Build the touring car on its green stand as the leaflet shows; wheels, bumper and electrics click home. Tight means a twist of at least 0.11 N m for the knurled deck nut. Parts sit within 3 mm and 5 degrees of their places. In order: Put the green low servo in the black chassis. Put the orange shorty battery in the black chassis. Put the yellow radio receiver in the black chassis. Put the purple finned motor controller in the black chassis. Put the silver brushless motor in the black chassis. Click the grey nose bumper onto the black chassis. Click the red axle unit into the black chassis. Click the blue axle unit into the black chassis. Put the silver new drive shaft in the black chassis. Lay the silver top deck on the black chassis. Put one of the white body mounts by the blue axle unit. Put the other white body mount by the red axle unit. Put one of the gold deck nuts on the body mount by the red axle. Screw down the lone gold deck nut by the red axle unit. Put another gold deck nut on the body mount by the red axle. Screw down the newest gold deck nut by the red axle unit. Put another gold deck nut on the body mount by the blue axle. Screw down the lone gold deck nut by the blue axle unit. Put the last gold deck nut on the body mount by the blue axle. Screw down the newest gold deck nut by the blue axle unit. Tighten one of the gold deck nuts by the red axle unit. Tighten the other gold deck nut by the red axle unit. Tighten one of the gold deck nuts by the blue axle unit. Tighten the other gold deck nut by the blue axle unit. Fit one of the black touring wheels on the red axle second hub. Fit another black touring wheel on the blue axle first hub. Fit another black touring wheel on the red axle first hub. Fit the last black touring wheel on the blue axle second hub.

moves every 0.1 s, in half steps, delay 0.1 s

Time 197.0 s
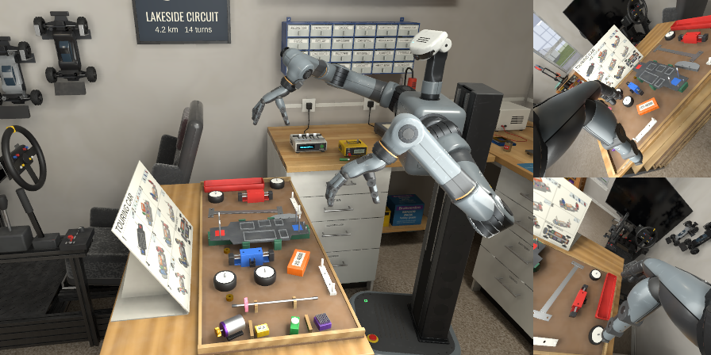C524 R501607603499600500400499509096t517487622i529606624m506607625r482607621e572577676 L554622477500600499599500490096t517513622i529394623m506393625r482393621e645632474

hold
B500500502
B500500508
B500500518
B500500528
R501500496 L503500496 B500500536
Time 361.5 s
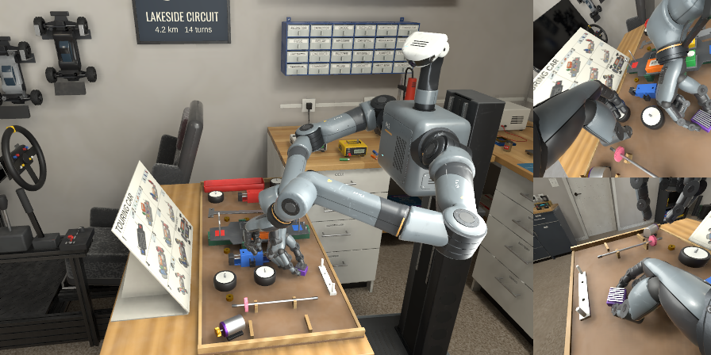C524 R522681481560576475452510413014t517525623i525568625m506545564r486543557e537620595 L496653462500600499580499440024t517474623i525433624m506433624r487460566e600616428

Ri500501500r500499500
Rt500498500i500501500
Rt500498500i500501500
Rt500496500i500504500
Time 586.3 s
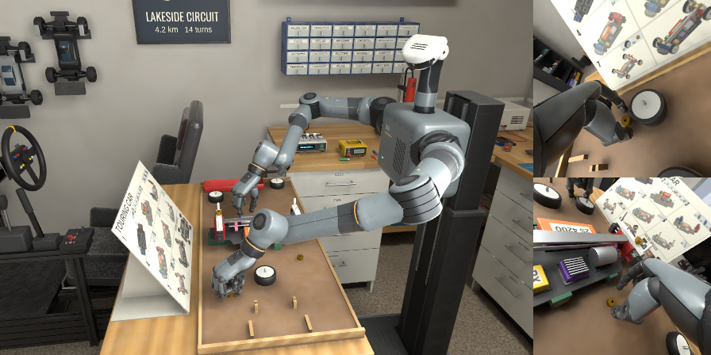C524 R480673550499600501422500437017t517522623i526570625m506544575r487540567e543601642 L474681454500600500592500539014t517475624i525432626m506456575r487460567e577600435

Lt500495500i500506499
hold
Lt500498500i500505499
Lt500495498i499507498m500500499r500500499
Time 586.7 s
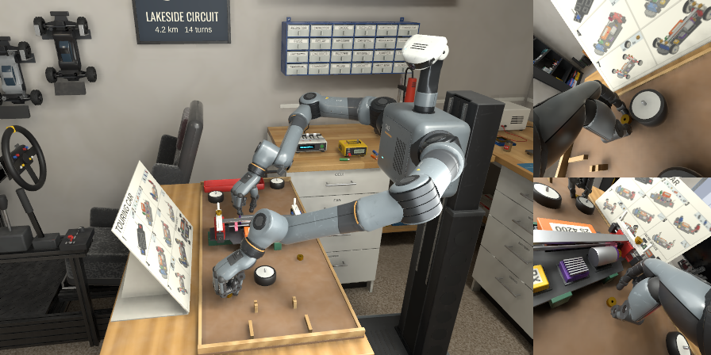C524 R480673550499600501422500437017t517522623i526570625m506544575r487540567e543601642 L474681454500600500592500539006t517470624i525438625m506456575r487460567e577600435

Lt501491497i499511496m500500497r500500497
Lt501490497i499512496
Lm500500497r500500497
Lm500500497r500500497
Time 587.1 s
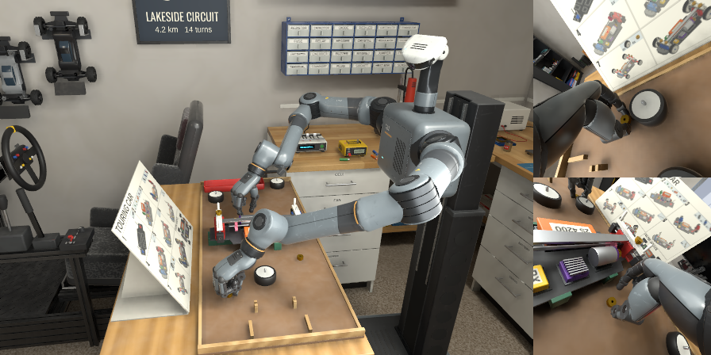C524 R480673550500600501422500437017t517522623i526570625m506544575r487540567e543601642 L474681454500600500592500539004t516469623i525440625m506456572r487460564e577600435

Lm500500497r500500497
Lm500500497r500500497
hold
Lt502493498i499508498m500500498r500500498
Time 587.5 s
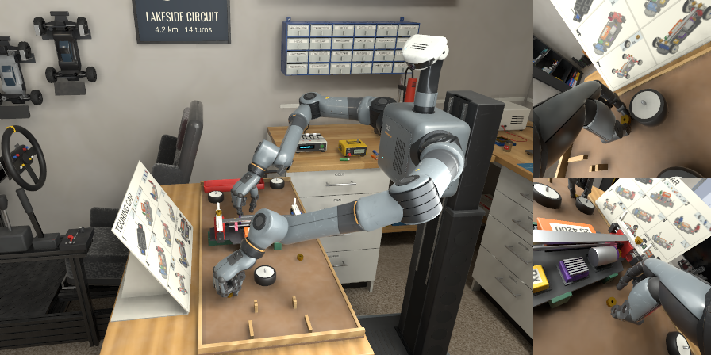C524 R480673550499600501422500437017t517522623i526570625m506544575r487540567e543601642 L474681454500600500592500539004t516469623i525440625m506456569r487460560e577600435

Lt501497499i500503499m500500501r500500501
Lt500501500i500499500
Lt500501500i500498500
Lt500502500i500498500
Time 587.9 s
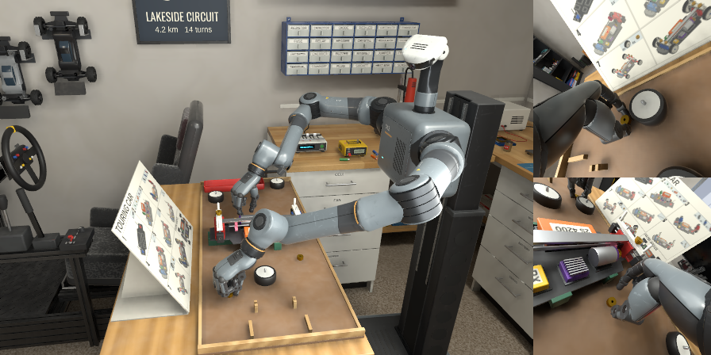C524 R480673550499600501422500437017t517522623i526570625m506544575r487540567e543601642 L474681454500600500592500539006t516470623i525439625m506456569r487460561e577600435

Lt500502500i500497500
Lt501506500i501493500m500500501r500500501
Lt501509500i501489500m500500503r500500503
Lt501510500i501489500m500500504r500500504
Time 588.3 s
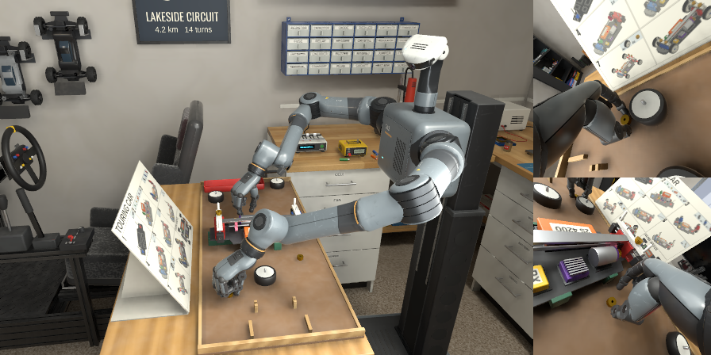C524 R480673550499600501422500437017t517522623i526570625m506544575r487540567e543601642 L474681454500600500592500539010t516472623i525436624m506456570r487460561e577600435

Lt501508500i501491500m500500504r500500504
L500500500t501505500m500500503
L500488498t500501501i500497501r500500502e498488498
L500476498t500496500i500500501e502478498
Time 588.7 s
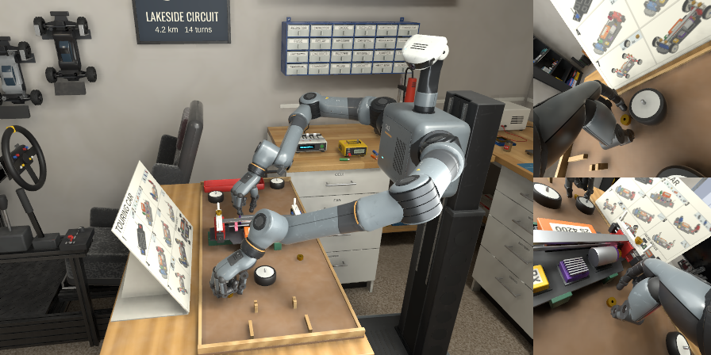C524 R480673550499600501422500437017t517522623i526570625m506544575r487540567e543601642 L474681454501600500592499539024t517481623i526426624m506456574r487460566e577600435

L500468498t500491499i500506499m500500499r500500499e505480497
L500470498t500487498i499511498m500500497r500500497
L500480500t500501500i500501500m500500501r500500501
L500492500t500500501i500501500m500500501r500500501
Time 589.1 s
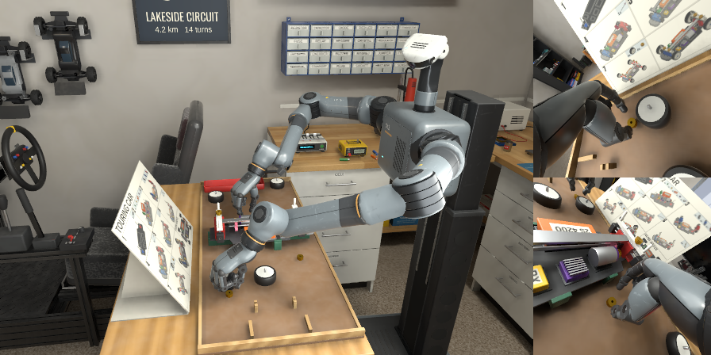C524 R480673550500600501422500437017t517522623i526570625m506544575r487540567e542601642 L474675453501600500592500539011t517472622i525433624m506456573r487460565e578597435

Lt499506501i500497501m500500502r500500502
Lt500503501
Lt500502500
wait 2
L500514502
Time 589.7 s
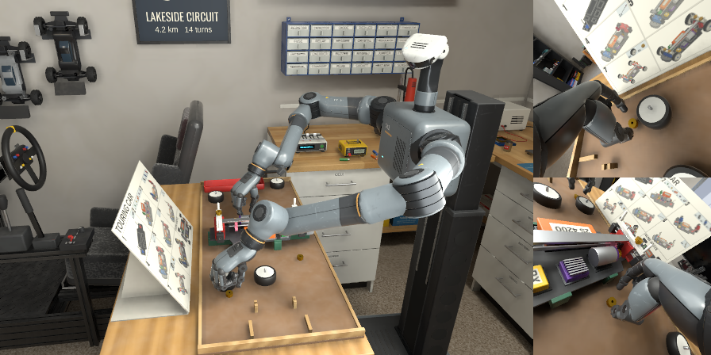C524 R480673550500600501422500437017t517522623i526570625m506544575r487540567e542601642 L474675453501600500592499539018t517477623i526430625m506456575r487460567e578596435

L498530502498500500500
L498534502
L500526500
L502512500
